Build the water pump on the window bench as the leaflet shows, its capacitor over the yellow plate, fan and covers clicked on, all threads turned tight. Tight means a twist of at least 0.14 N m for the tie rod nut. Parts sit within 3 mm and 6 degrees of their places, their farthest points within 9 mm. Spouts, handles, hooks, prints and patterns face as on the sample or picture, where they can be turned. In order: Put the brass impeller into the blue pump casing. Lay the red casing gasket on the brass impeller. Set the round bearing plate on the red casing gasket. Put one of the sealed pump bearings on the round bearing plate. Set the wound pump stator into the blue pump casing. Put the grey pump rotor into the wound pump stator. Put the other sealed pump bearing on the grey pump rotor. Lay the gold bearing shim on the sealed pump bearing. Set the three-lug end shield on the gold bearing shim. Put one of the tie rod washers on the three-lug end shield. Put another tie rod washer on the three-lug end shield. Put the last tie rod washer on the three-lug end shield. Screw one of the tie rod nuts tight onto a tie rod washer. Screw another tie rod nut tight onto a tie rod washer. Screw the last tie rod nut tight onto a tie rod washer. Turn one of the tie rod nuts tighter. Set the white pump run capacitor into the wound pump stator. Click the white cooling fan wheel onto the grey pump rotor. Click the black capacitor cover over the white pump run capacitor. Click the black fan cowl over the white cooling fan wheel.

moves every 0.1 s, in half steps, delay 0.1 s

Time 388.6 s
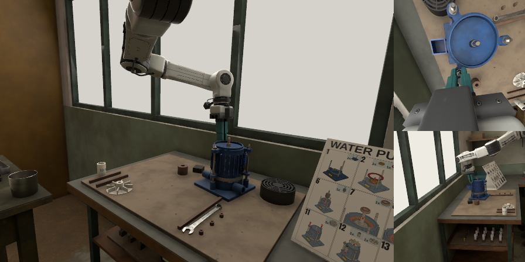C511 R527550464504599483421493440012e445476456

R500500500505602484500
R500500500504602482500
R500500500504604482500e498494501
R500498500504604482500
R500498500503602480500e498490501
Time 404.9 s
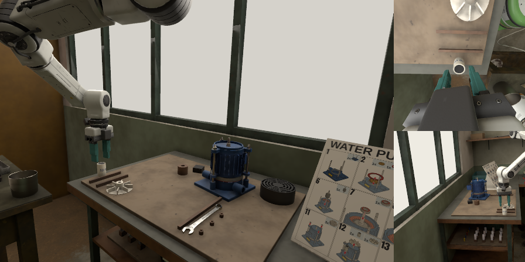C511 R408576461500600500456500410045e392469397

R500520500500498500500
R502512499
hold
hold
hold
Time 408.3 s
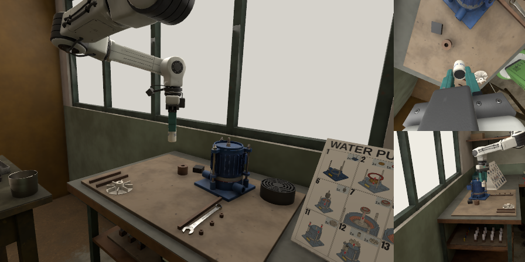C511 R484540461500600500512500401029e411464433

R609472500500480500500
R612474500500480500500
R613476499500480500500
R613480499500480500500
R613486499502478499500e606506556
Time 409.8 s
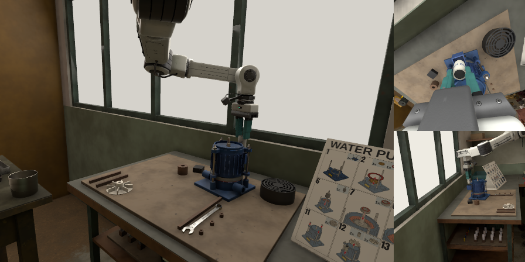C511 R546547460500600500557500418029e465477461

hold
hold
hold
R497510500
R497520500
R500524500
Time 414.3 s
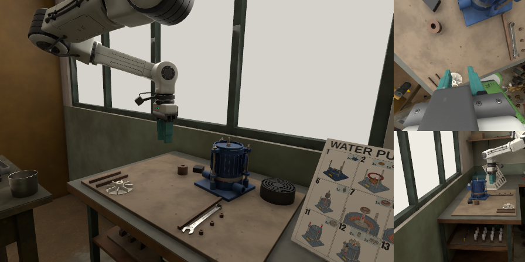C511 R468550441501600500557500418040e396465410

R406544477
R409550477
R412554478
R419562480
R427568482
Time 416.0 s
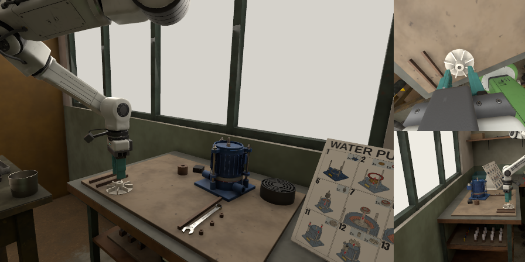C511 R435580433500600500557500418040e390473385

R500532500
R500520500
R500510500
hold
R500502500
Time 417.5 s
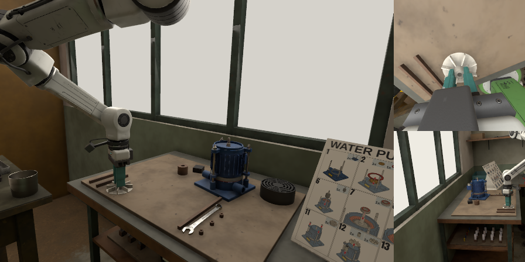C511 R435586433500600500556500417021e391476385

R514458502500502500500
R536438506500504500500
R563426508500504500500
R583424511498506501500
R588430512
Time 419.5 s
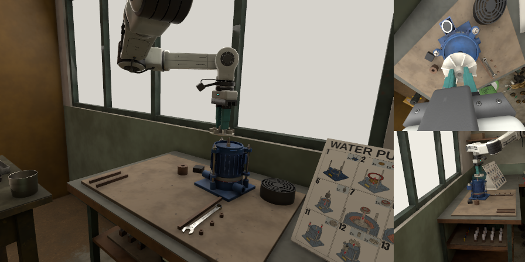C511 R528535446500600500542500409021e446475457

R522508503500504500500
R506506501
hold
hold
R500500500
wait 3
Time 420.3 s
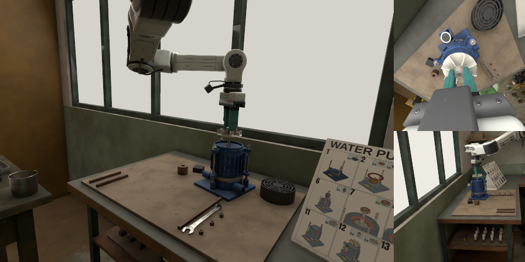C511 R531536446500600500541500409021e450476458

R500510500
R500522500500500497500
R500520500
R499512498500500500500
hold
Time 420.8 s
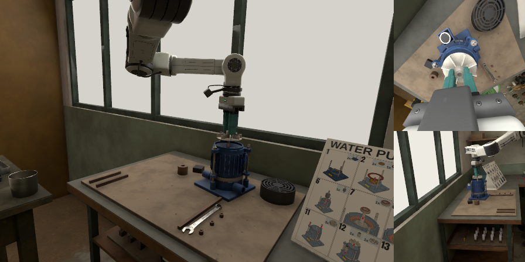C511 R531540446501600500541500409021e449478457

R500502500
hold
hold
R500510500
R500524500
R500530500
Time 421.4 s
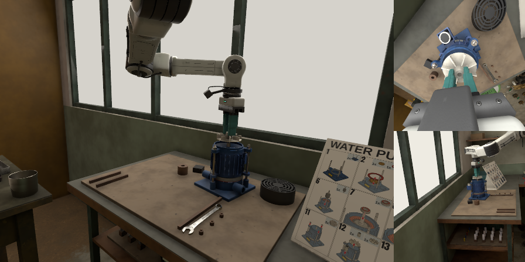C511 R531542446500600500541500409021e449480456

R500528500
R500524500
R500528500
hold
hold
R500516500
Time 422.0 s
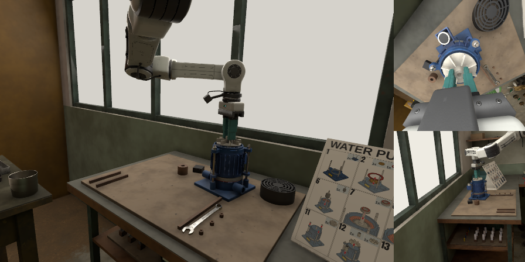C511 R531544446501600500541500409021e449481456

R500506500
R500500500
R500496500
hold
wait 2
R500486500e502484506
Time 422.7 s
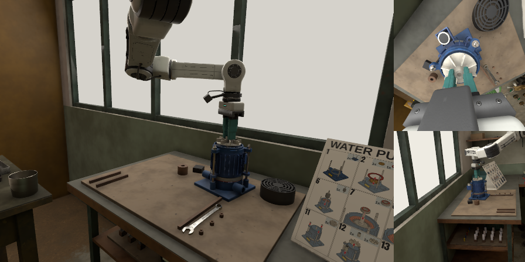C511 R531544446501600500541500409021e449481456

R500474500
R500460500
R500468500
R500476500
R499486498
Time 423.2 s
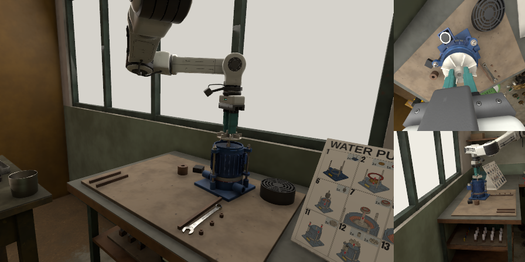C511 R531538446500600500541500409021e449476457

R499494498
hold
hold
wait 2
R500510500
R500520500
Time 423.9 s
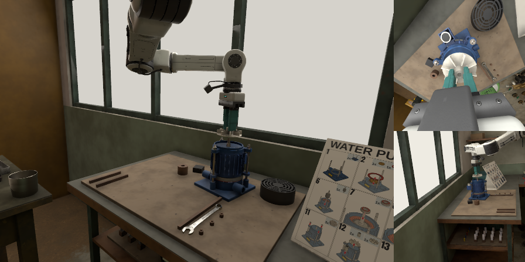C511 R531536446500600500541500409021e449476457

R500520500
R500514500
hold
hold
hold
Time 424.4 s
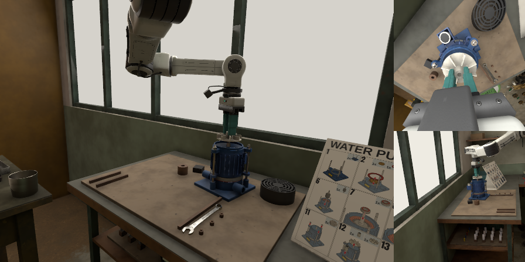C511 R531540446500600500541500409021e449478457

R500508500
R500520500
R500526500
R500526500
R500524500
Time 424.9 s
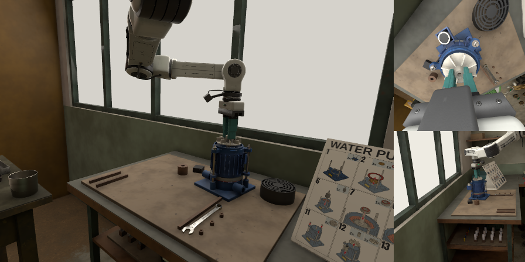C511 R531544446500600500541500409021e449480456

R500530500
R500534500
R500536500
hold
R500536500
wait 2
R500526500
R500518500
R500510500
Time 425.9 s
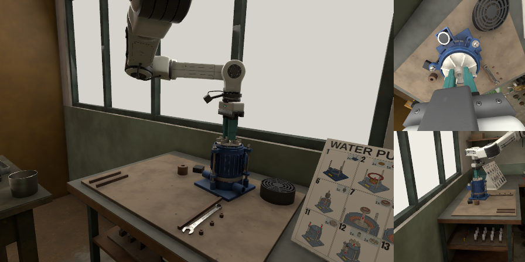C511 R531545446501600500541500409021e449481456

R500502500
R500500500
R500498500
hold
hold
R500498500500500500510
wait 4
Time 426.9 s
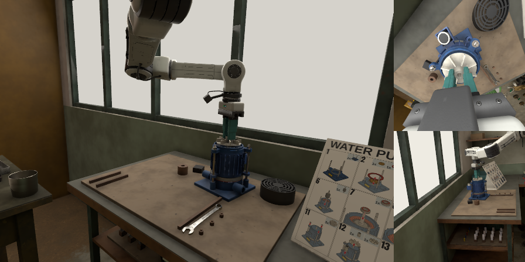C511 R531544446501600500541500409023e449481456

hold
hold
hold
R500480500500498500523e502484506
R497462502500494500500
R486452518500482500500
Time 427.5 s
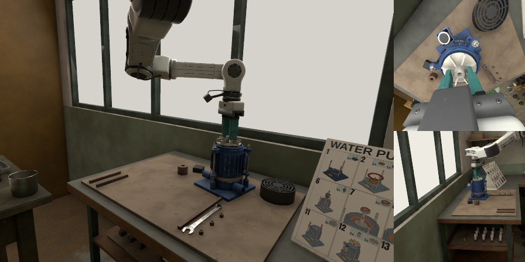C511 R531541446501600500542500409045e449478457

R473454537500470500500
R458476558498460501500
R448504571498456501500
R444530576500458500500e453510473
R446548572500460500500e460516472
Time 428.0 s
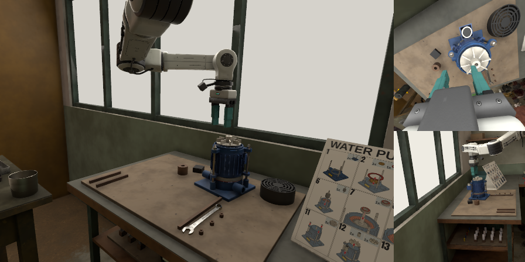C511 R521536460500600500568499427054e438476452

R451562565500464500500
R457574559501468502500
R463582552503470500500
R468588544502472499500
R473594535500476500500e504544482
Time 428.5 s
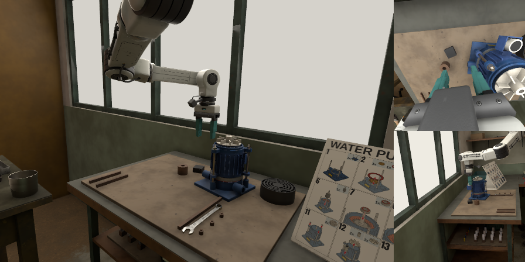C511 R509555476500600500588500452054e433487445

R480596527501480502500e512542486
R490586517503484500500e513540488
R495570506502488499500
R497544502500494500500
R498522501
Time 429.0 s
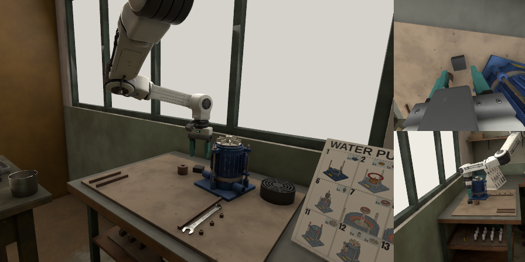C511 R506577481500600500594500466054e436496442

R500508500
hold
R500500500
hold
R500500500500498500500
hold
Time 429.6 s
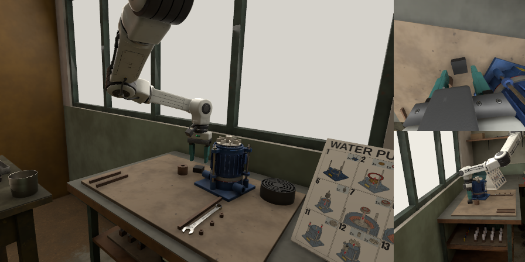C511 R506579481500600500594500467054e437497442

hold
R500516500
R502536499
R500544497500498500500
R499538498
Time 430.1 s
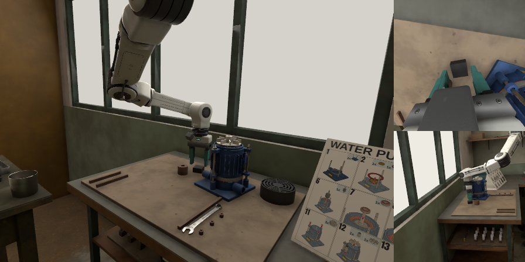C511 R506586481500600500595500468054e439500441

R498526501
R501514502
hold
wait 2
R499498498500500500460
R499498498500500500460
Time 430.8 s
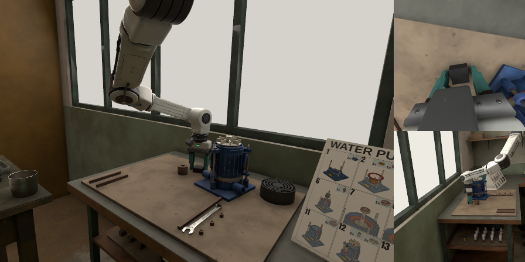C511 R506589481500600500595500468054e440502440

R500500500500500500460
hold
hold
R502498499500500500460
R502498499500500500460
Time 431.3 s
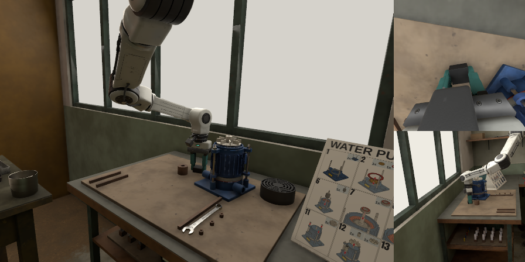C511 R506589481500600500595500468039e440502440

R500500500
R500488500
R499468498e489480505
R500438500502502499500e481466511
R502410499500504500500e476456515
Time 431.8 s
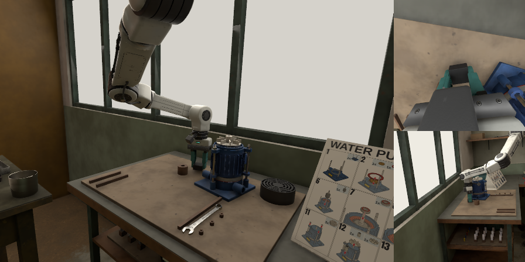C511 R506582481500600500595500467039e437498441

R506394495500506500500e479450518
R514388492500508500500
R525392487498510501500
R539396482498514501500
R554408473500518500500e525454534
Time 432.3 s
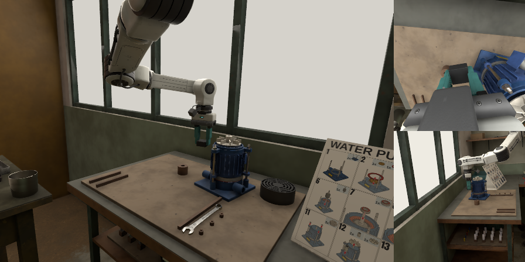C511 R511554479500600500591500459039e435485447

R568422465500520500500e541460539
R584446459498524501500e558478539
R593472451497526500500e574492537
R596502452500526500500e581506530
R592532453500526500500e583518521
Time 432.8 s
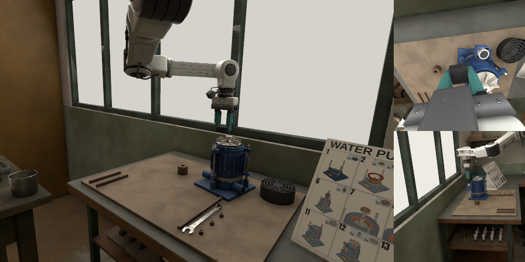C511 R533542467500600500580500440039e452480457

R578552460500524500500e573526511
R554564473500520497500e553532501
R531556485500516497500
R511536492
R503516498500502500500
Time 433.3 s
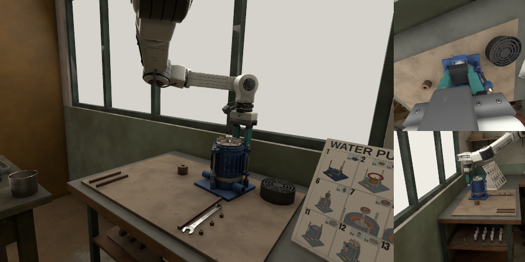C511 R546556461500600500569500428039e464487458

R500506500
hold
hold
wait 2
R499510498
R499520498
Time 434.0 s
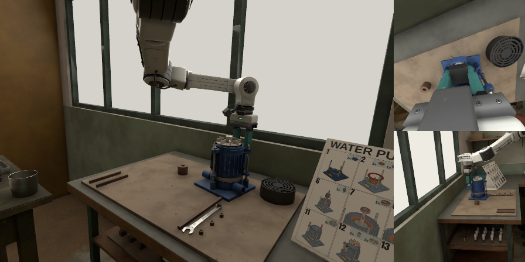C511 R546557461500600500569500428039e464488457

R499522498
R500520500
R497518500
R498524501
R497528500
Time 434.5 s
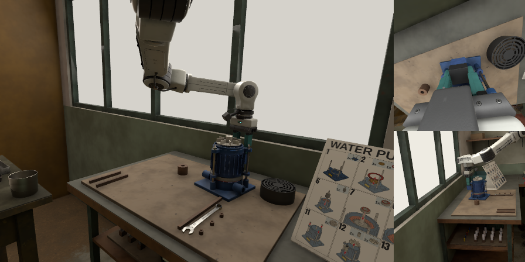C511 R547561460500600500569500428039e465490457

R497528500
R497530500
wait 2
R497518500
R497506500
R497500500
R497496500
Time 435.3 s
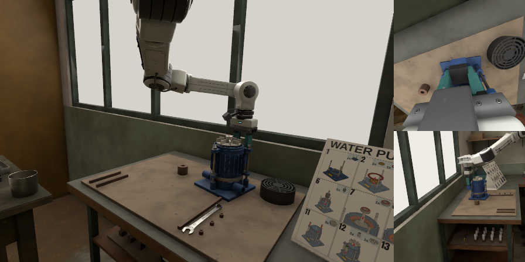C511 R547561460500600500569500428039e465490457

hold
hold
R497496500500502500510
R497496500500502500509
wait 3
R500498500500500500500
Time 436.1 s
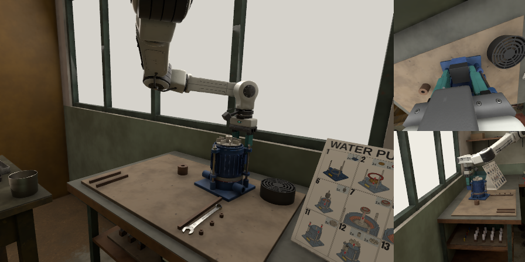C511 R546560460500600500569500428048e464490457

hold
hold
R500500500
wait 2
R500490500
R500482500
R500478500e500484507
R500482500
R499490498
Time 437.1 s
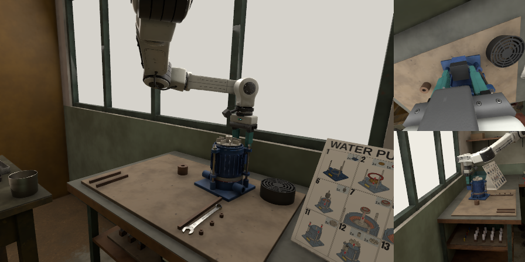C511 R546556461500600500569500428048e464487458

R499496498
hold
hold
R502480499504510502460
R505458494508524507500
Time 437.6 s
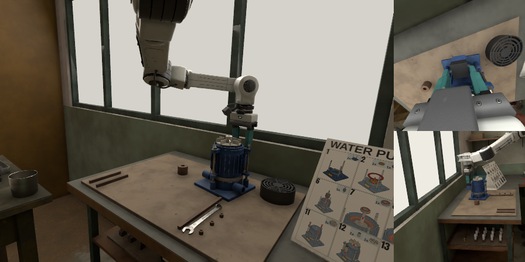C511 R546554460499600501567501426048e464486458

R521444475514548512500
R538446454520570520500e586436529
R551468438520580527500e621440523
R558494427519582533500e642458508
R562518422516580535500e655478488
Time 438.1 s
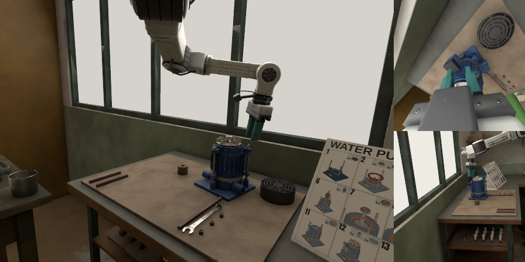C511 R557545448486597521509523403021e489472464

R560530423513576538500e656492470
R558544427508570541500e650504454
R556552431506566542500
R552562435505564544500
R545568442505560544500
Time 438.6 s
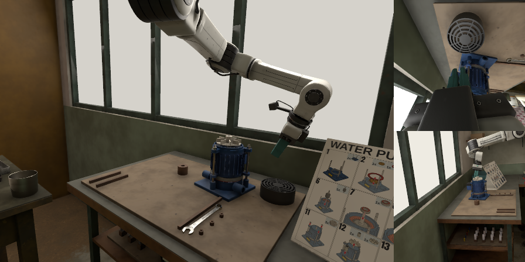C511 R572557429472586543440519422007e528474450

R534568458502550540500
R522562472500540534500
R503558488501526524500
R503500500501500502500
hold
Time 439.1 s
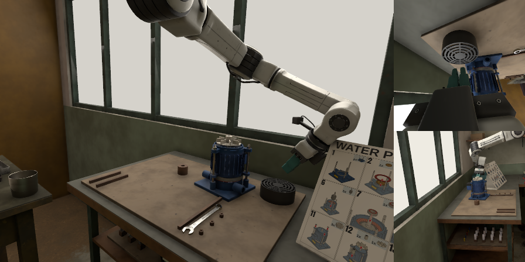C511 R577563424468580550423508437007e539478440

hold
hold
hold
R500496503500500500500
R498492507
R497488510
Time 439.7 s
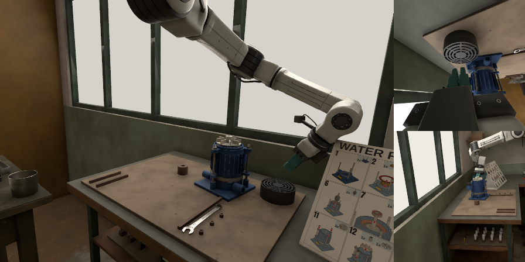C511 R578562424468580550423509437007e539477441

R496488508
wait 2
R500500500
hold
R500492500
R500472500
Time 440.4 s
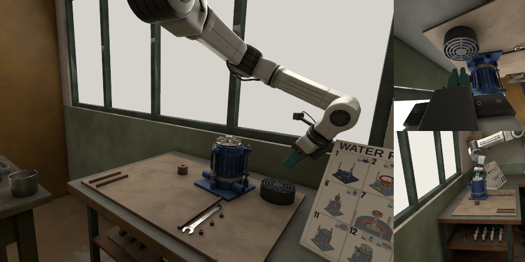C511 R577560425468580550423508437007e539476442

R500458500499504498500e504458509
R500454500494512499500e504444512
R499464498491522502500e491450519
R497482500488530501500
R494498499487538499500
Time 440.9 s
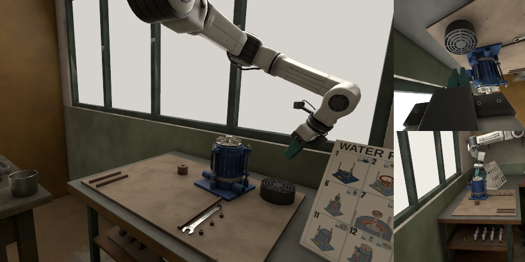C511 R577551425474583550416506446007e537465446

R489508498486552498500
R483516500485564496500
R480526500488576497500
R477534499494584495500
R476540498501588494500
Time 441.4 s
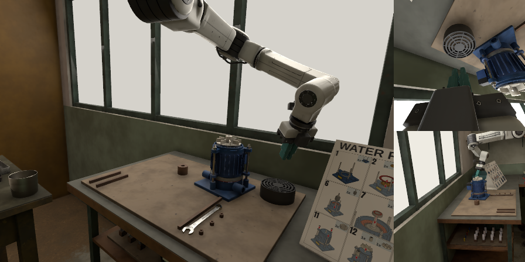C511 R574555425504589546400504500007e525461454

R476542498507586492500
R475546496514584492500
R478544497520580490500
R486540498523570491500e470530510
R493532498521552492500e452548515
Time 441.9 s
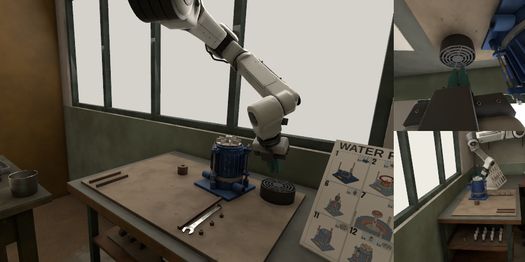C511 R567567424544582537430505571007e518462458

R499520498514530492500e457542512
R500508500506514495500e475522506
R500502500503506498500e490508503
Re496504501
hold
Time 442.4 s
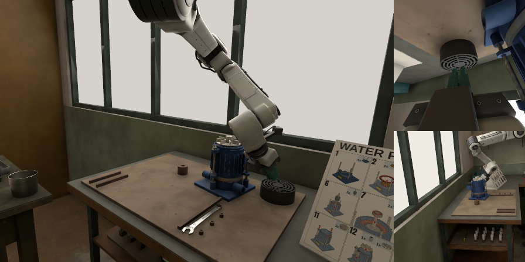C511 R567571424555576534447500585007e512468459

hold
hold
R500514500500498500500
R500530500
R500530500
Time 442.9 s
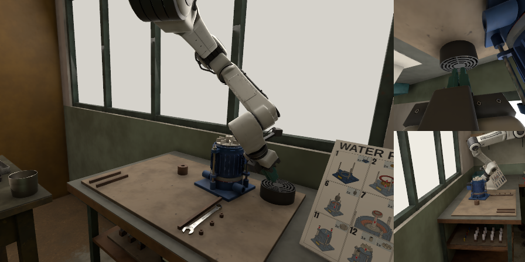C511 R567574424554576535446500584007e512470459

R498522501
R497514500e494514499
R500508500e486516501
Re488510501
R500502500
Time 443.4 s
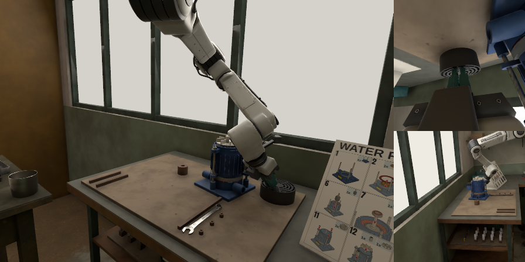C511 R567578424554576535446500584007e510474459

hold
hold
R500502500498500501493
hold
hold
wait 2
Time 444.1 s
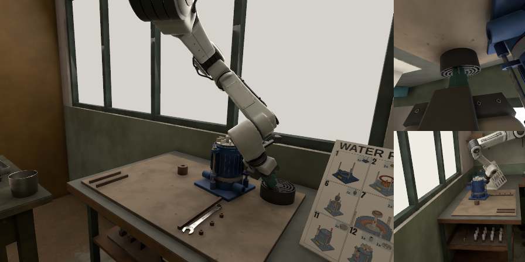C511 R567578424554577534446500584001e510474459

hold
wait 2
Re482512503
Re450532507
Re434546504
Re426552500
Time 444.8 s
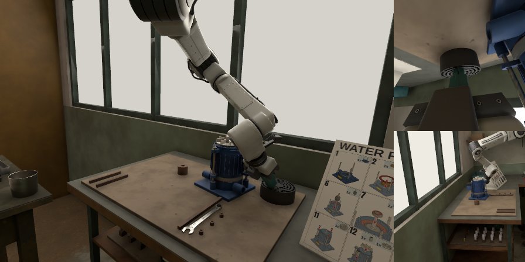C511 R567578424554577534446500584001e501480460

Re424556494
Re426558487
Re430556482
Re448542483
hold
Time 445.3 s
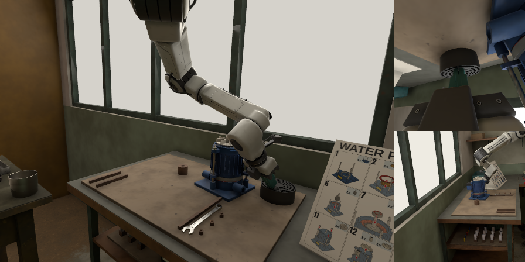C511 R567578424554577535446500584001e483493457

hold
hold
Re518490504
Re547466513
Re571448515
